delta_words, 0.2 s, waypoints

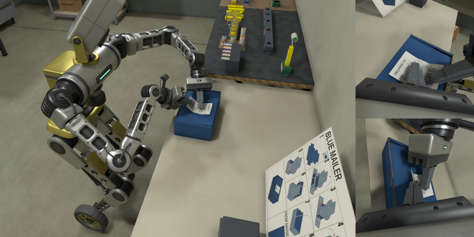R 41 771 974, 74 55 40, 65 -74 -18, 0. L 92 781 962, 6 66 -75, -100 3 -6, 0. Base. Camera 1658, -1 66 75, 100 1 0

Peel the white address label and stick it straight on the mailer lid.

R up 1 tipaway 0 close 1 L left 1 down 6 away 1 tipaway 1 cw 1 B500500500
